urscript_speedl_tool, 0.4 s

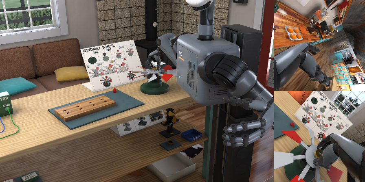R 95 617 1910, 1 100 0, -72 1 69, 37, tips 17 19 124, 26 73 124, 6 74 124, -13 40 65. L 223 364 709, -98 1 22, 21 -34 92, 96, tips 17 13 122, 29 -106 124, 6 -107 125, -18 -107 121. Base. Camera 772, -1 38 93, 100 3 0

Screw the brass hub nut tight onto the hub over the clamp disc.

speedl(in_tool([-0.003, -0.002, -0.001, 0.00, 0.01, -1.99]), a=5) # right
rq_move(158) # right
set_thumb([0.000, 0.004, 0.000]) # right
set_index([0.000, 0.000, 0.000]) # right
set_middle([0.000, 0.000, 0.000]) # right
set_ring([0.000, 0.001, 0.002]) # right
speedl(in_tool([0.000, 0.000, 0.000, 0.00, 0.00, 0.00]), a=5) # left
rq_move(0) # left
set_thumb([0.000, 0.000, 0.000]) # left
set_index([0.000, 0.000, 0.000]) # left
set_middle([0.000, 0.000, 0.000]) # left
set_ring([0.000, 0.000, 0.000]) # left
set_base([0.000, 0.000, 0.000])
